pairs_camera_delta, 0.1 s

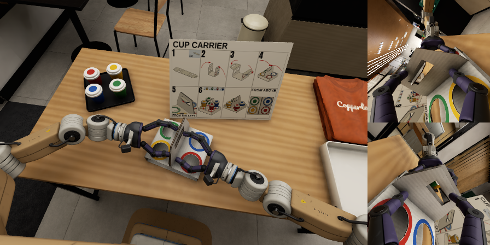R -2 83 620, -85 -41 33, 25 -87 -43, 86, tips 0 -52 146, 0 51 147. L -42 62 616, 98 19 5, -19 86 46, 87, tips 0 51 146, 0 -52 146. Base. Camera 678, 3 -49 -87

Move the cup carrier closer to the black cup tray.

R: position x=-1 y=+0 z=+3 rotation rx=+0.4 ry=+0.2 rz=-0.1 grip=+2 thumb thumb_x=+0 thumb_y=-1 thumb_z=-1 index index_x=+0 index_y=+1 index_z=+0 | L: position x=+3 y=+4 z=+5 rotation rx=+1.2 ry=+0.6 rz=-0.5 grip=+1 thumb thumb_x=+0 thumb_y=+0 thumb_z=+0 index index_x=+0 index_y=+0 index_z=+1 | base forward=+0 left=+0 turn_left=+0.0
